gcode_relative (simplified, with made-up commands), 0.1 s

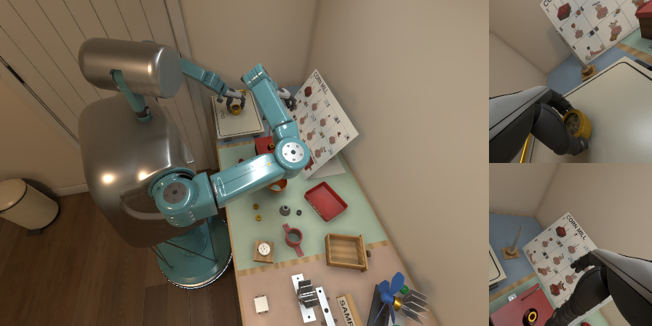R 539 16 1041, 0 0 -100, 100 0 0, 96, tips 15 -12 123, 21 106 124, 4 106 125. L 504 338 835, 0 0 -100, -100 2 0, 51, tips 16 -13 124, 22 -79 125, 4 -79 126. Base. Camera 112 -544 1666, 25 53 -81, 88 -48 -4

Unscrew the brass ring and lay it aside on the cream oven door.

T2 G91 G1 X0.0 Y0.0 Z0.0 A0.0 B0.0 C11.4 S36.2
